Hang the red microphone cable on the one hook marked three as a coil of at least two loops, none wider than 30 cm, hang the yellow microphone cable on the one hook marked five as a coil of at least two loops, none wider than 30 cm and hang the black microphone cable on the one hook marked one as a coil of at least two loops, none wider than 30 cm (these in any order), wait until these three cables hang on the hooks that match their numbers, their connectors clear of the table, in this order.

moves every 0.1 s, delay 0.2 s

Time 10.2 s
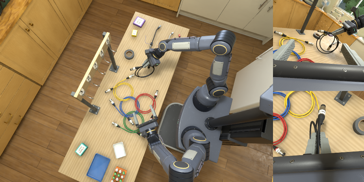C574 R509762371447582479460498592009e602671356 L507757295467507594585459533110e542680215

R479463464505486508500
R477467462506487509500
R476469462506488510500
R476469462506489511500
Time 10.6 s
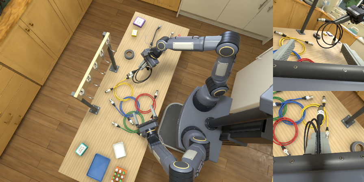C574 R503747358445579473443489582009e604670354 L507757295467507594585459533110e542680215

R474469460507490511500
R474470461507491512500
R474471461507493513500
R473471461508495514500
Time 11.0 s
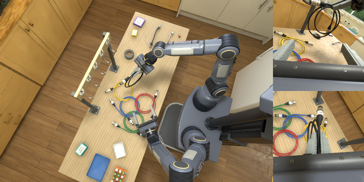C574 R491734342439574471433472569009e602669350 L507757295467507594585459533110e542680215

R473472461508496515500
R472473462508497516500
R472474462509499517500
R473475462509500517500
